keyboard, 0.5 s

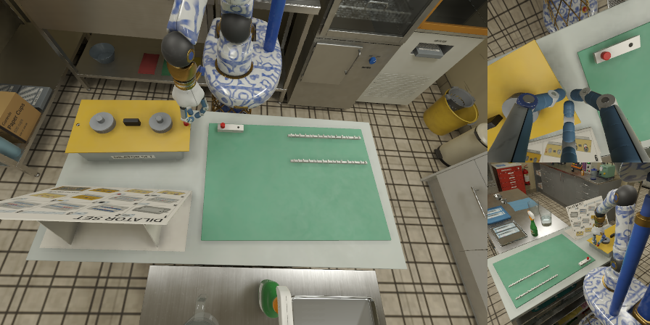R -121 612 450, 1 100 1, 62 1 -78, 10, tips 0 -15 146, 10 6 145, -11 7 145. Base. Camera 732, 7 91 42, 100 -8 0

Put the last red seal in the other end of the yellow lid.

> d39 r1 w9 q20 z20 index 1 0 0 middle -1 0 -1
